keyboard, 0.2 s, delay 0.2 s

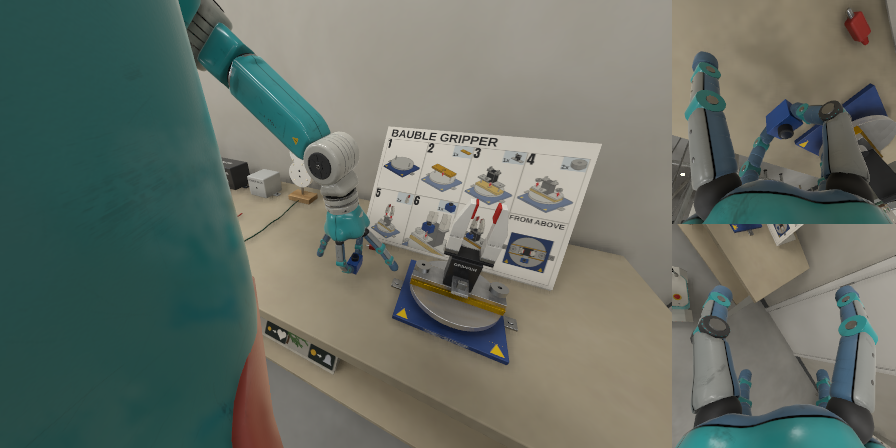R 406 -61 -280, 24 66 71, 97 -13 -20, 126, tips 0 -73 123, 72 0 123, 0 72 123, -72 0 123. L 38 314 348, 21 98 -3, 45 -7 89, 27, tips 0 19 122, 84 0 118, 0 -22 122, -82 0 119. Base. Head 60 33. Camera 371, 0 54 84, 100 0 0

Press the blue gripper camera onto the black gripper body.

L> d3 r14 s1 i6 e17 x15 index -3 0 2 ring 2 0 1
